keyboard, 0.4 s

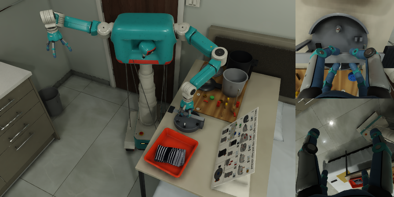R -578 790 1271, 0 100 0, 100 0 -10, 126, tips 0 -73 123, 72 0 123, 0 72 123, -72 0 123. L 208 1154 1041, 0 100 0, -94 0 -34, 33, tips 0 23 122, 23 0 122, 0 -23 122, -23 0 122. Base. Camera 1239, -2 70 72, 100 3 0

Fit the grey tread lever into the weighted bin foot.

L> f13 w2 q1 x15
